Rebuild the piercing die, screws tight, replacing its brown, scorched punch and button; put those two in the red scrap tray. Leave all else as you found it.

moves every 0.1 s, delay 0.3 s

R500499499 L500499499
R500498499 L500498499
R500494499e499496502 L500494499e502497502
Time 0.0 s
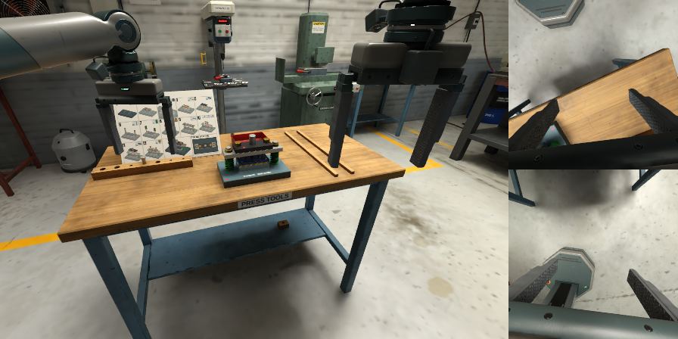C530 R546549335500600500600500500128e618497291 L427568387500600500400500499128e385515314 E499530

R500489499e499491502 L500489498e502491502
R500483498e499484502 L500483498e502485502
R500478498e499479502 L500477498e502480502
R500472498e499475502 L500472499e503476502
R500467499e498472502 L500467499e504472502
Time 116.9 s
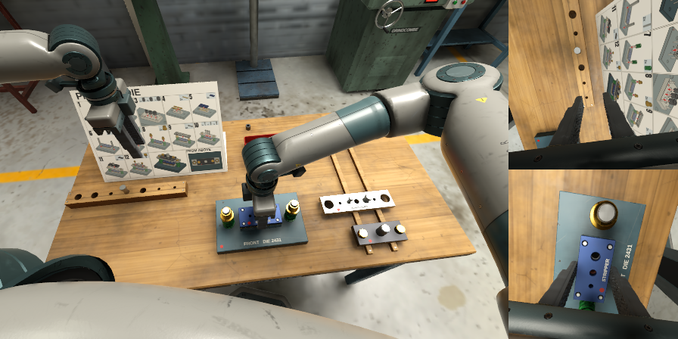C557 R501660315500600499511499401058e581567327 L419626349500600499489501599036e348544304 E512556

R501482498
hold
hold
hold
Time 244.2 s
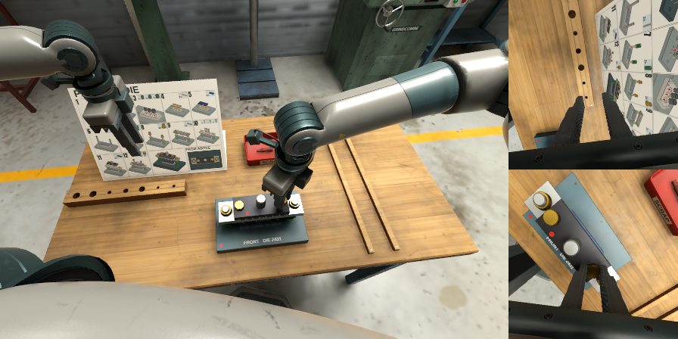C557 R515641317500600500569500572023e597553323 L418624349500600500489500599034e347544303 E512556

R501499499500574500500
R501499499500574500500
R501499499500574500500
R501499499500573500500
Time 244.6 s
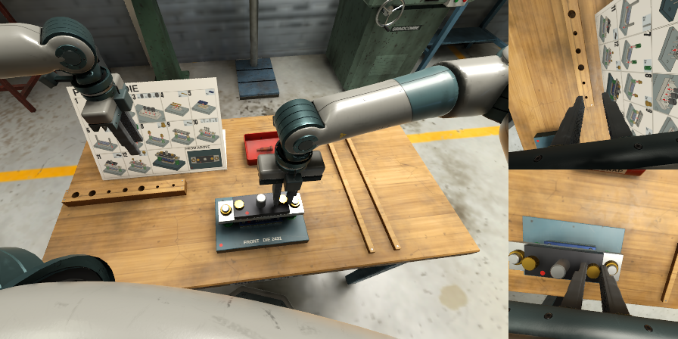C557 R515640317500600500600500498023e598556322 L419623349500600500489500599034e347544303 E512556

R501499499500573500500e501511498
R501499499500573500500
R501499499500574500500
R501499499500574500500
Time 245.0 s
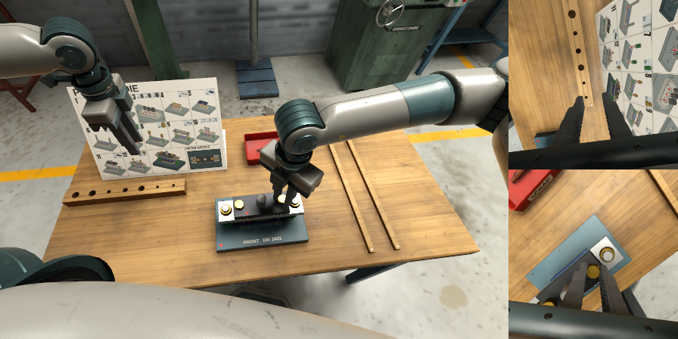C557 R515640317500600500566500425023e599561321 L419623349500600500489500599034e347544303 E512556

R501499499500574500500
R501499499500574500500
R501499499500574500500
R501499499500573500500
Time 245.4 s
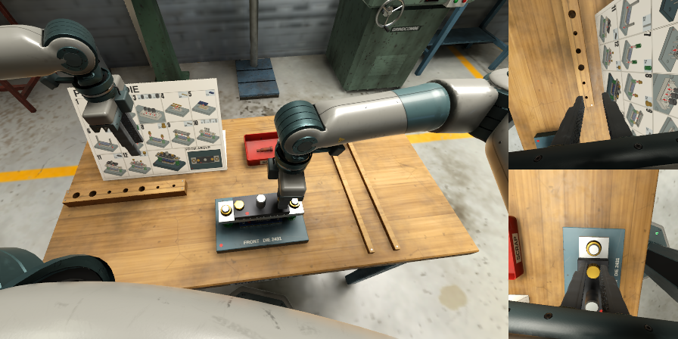C557 R515640317500600500489500401023e599566321 L419624349500600500489500599034e347544304 E512556

R501499499500573500500e500516496
R501499498500573500500
R501499499500574500500
R501499499500574500500e499516496
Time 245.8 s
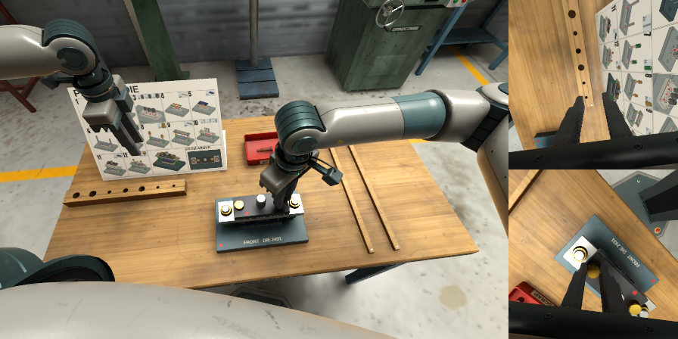C557 R515640317500600500426500433023e600572319 L419624349500600500489500599034e347544303 E512556

R501499499500574500500
R501499499500574500500
R501499499500570500500
R501499499500550500500
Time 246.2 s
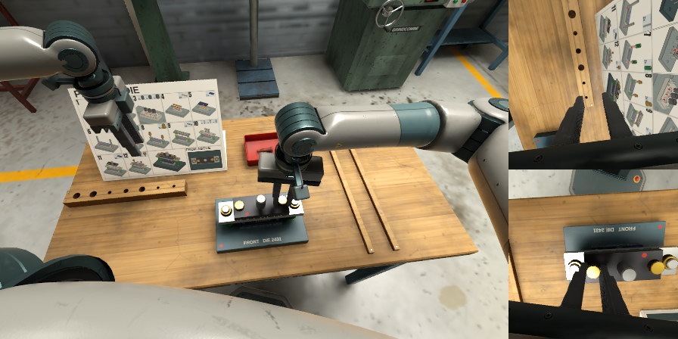C557 R515641317500600500402500519023e599578318 L419625349500600500489500599034e347544304 E512556

R500499499500528500500
hold
hold
hold
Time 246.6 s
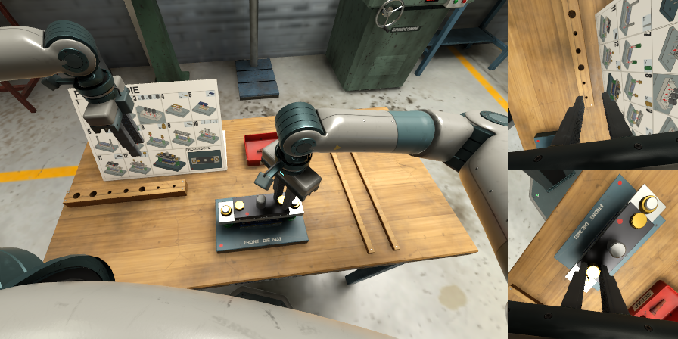C557 R515641317500600500443500582023e599584317 L419625349500600500489500599034e347544304 E512556

hold
R501499499500500500510
R501499499500500500509
hold
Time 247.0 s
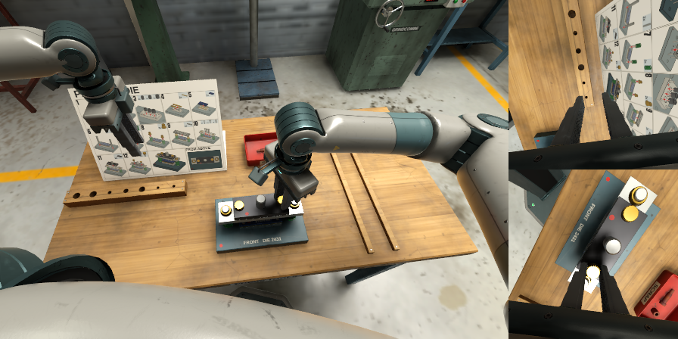C557 R515641317500600500451500587023e598585316 L418625349500600500489500599034e347544304 E512556

hold
R501499498500488500500
R501499498500466500500e502487504
R500499498500445500500
R501499498500432500500
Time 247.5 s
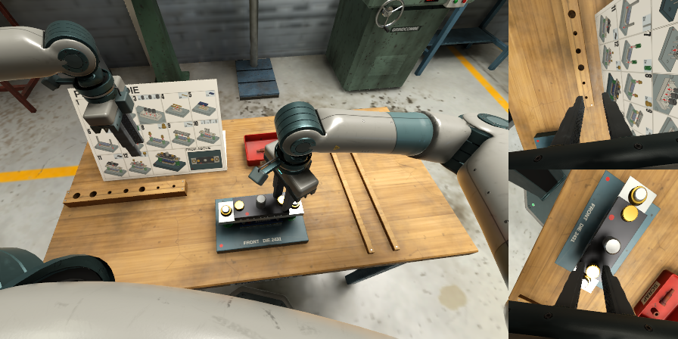C557 R515641317500600500451500587032e599585316 L418625349500600500489500599034e347544304 E512556

R500499498500428501500
R501499499500427501500
R501499499500426501500e501480504
R501499499500426500500
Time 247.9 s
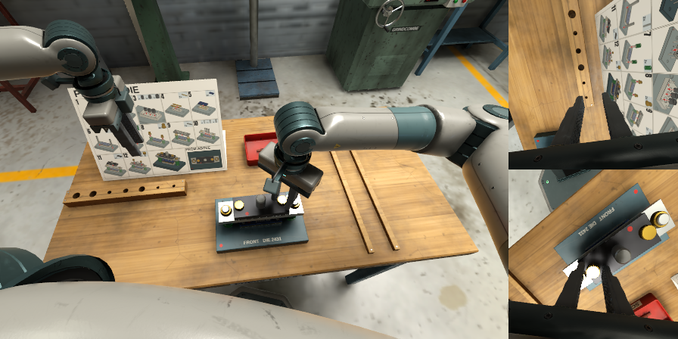C557 R515641317500600500416500554032e599580318 L418624349500600500489500599034e347544304 E512556

R501499499501426500500
R500499498500427500500
R501499498500427500500
R501499498500427500500
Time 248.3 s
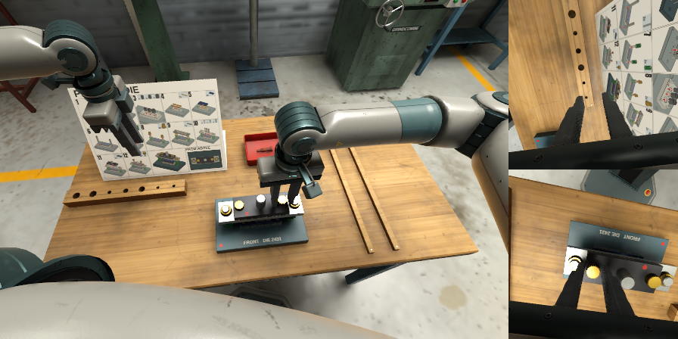C557 R515641317500600500403500475032e599574319 L418624349500600500489500599034e347544304 E512556

R501499499500426500500e500483503
R501499499500426501500
R501499499500426500500
R501499499500427500500
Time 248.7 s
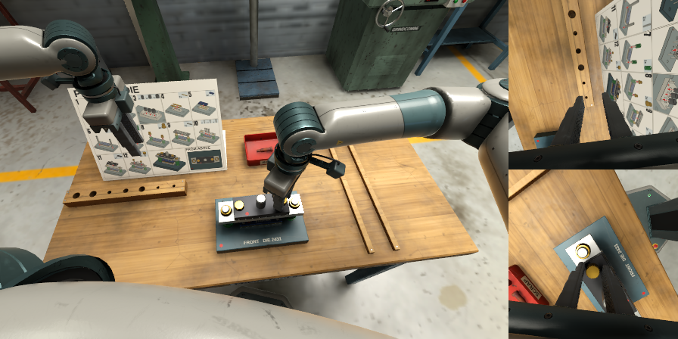C557 R515641317500600500453500412032e599569320 L419624349500600500489500599034e347544303 E512556

R501499499500427500500
R500499499500427500500e497483503
R501499498500426500500
R501499498500426500500
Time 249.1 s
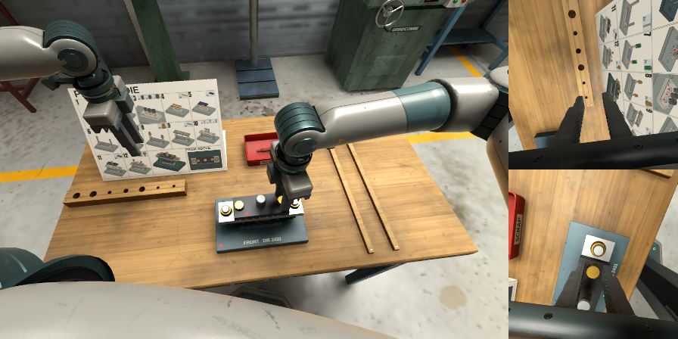C557 R515641317500600500534500406032e599564321 L418625349500600500489500599034e347544304 E512556

R501499499500426500500
R500499499500427500500
R501499499500427500500
R501499498500427500500e495485502
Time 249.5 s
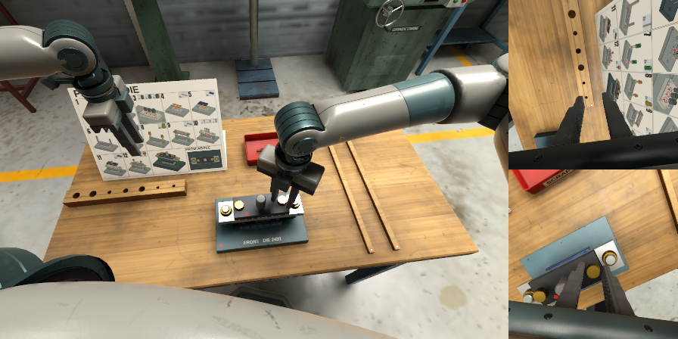C557 R515640317500600500592500461032e598559322 L419624349500600500489500599034e347544303 E512556

R501499499500426500500
R501499499501426500500
R501499499500439500500
R501499499500461500500
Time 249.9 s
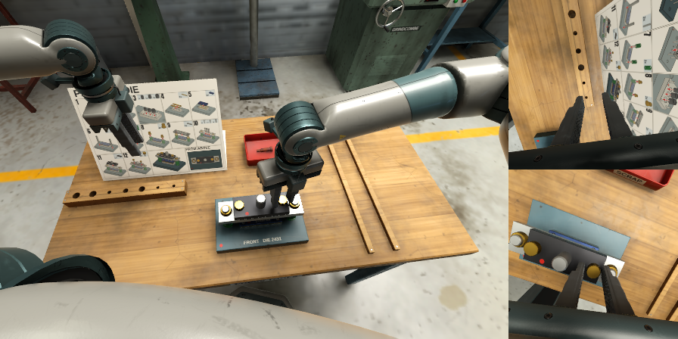C557 R515641317500600500591500542032e597555322 L419624349500600500489500599034e347544303 E512556

R501499499500482500500
hold
hold
hold
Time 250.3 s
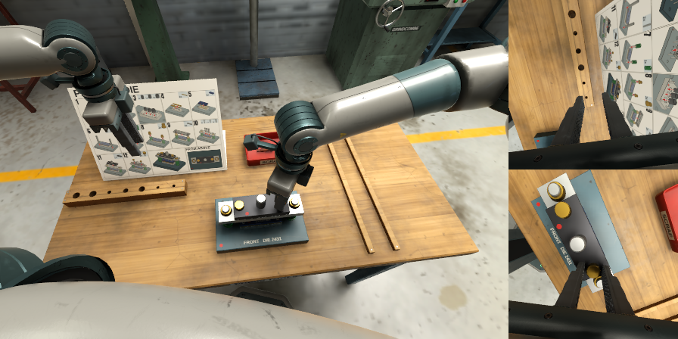C557 R515640317500600500542500591032e597551323 L419624349500600500489500599034e347544303 E512556

R500499498500500500468
hold
hold
hold
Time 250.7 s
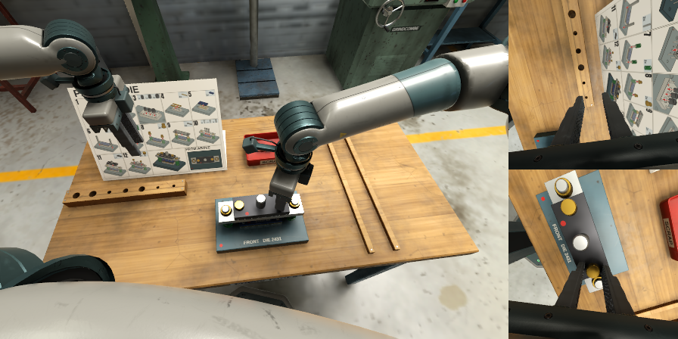C557 R515640317500600500537500593032e597551323 L419624349500600500489500599034e347544303 E512556

R501499499500504500500
R501499499500523500500
R501499499500545500500
R501499499500563500500e501509499
R501499499500570500500
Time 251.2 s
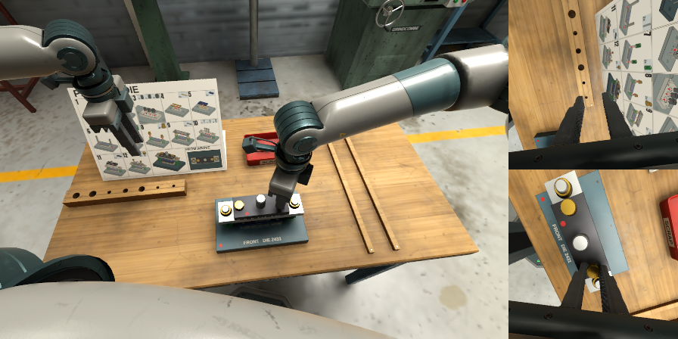C557 R515640317500600500539500592023e596551323 L418624349500600500489500599034e347544303 E512556

R501499499500573500500
R501499499500574500500
R501499499500574500500
R501499499500574500500
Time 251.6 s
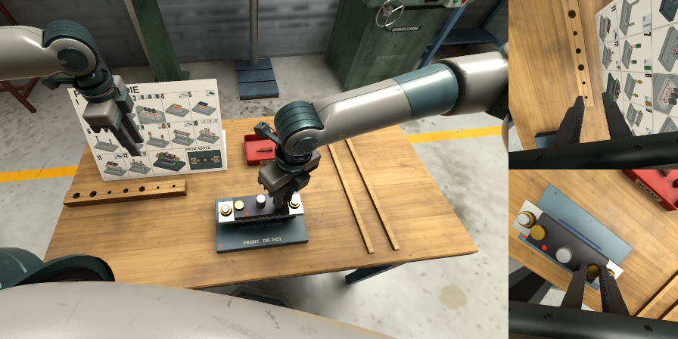C557 R515641317500600500588500548023e597554322 L418624349500600500489500599034e347544303 E512556

R501499499500573500500e503513498
R501499499500573500500
R501499499500573500500
R501499499500574500500e502513498
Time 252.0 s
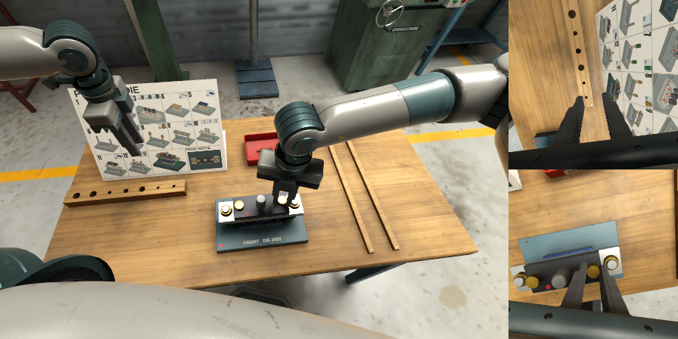C557 R515641317500600500595500467023e598559322 L419625349500600500489500599034e347544303 E512556

R501499499500574500500
R501499499500574500500
R501499499500574500500
R501499499500574500500
